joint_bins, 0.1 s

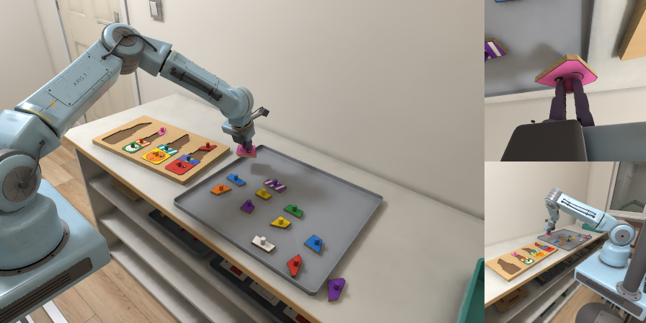R joints -24 66 -56 88 70 57 96, 710 -66 91, 38 2 -92, -9 100 -1, 11. Torso joints 518. Base. Camera -6 -645 637, 64 54 -55, 66 -75 4

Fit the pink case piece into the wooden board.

119 122 132 139 132 123 117 1 128 128 128 128
